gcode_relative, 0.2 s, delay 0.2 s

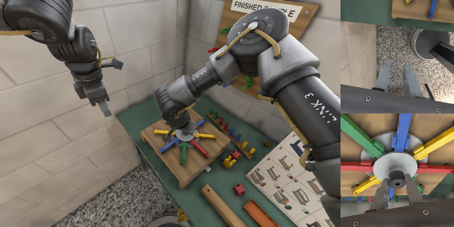R 515 -70 141, 38 -23 -90, 51 86 0, 29. L 450 213 337, 0 0 -100, -86 -51 0, 24. Base. Head 0 47. Camera 129 0 665, 68 0 -73, 0 -100 0

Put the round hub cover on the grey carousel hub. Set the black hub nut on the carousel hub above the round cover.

T1 G91 G1 X0.0 Y0.0 Z0.0 A0.0 B0.0 C0.0 S46.0
